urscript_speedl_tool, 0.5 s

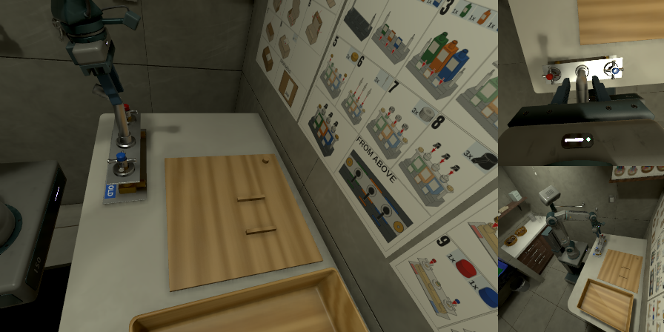R -243 330 507, 20 98 6, 27 0 -96, 42. Base. Camera 1432, 13 70 70, 98 -19 0

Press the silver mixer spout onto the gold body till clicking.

speedl(in_tool([-0.035, 0.043, -0.184, -0.01, -0.20, 0.02]), a=5)
rq_move(10)
set_base([0.000, 0.000, 0.000])
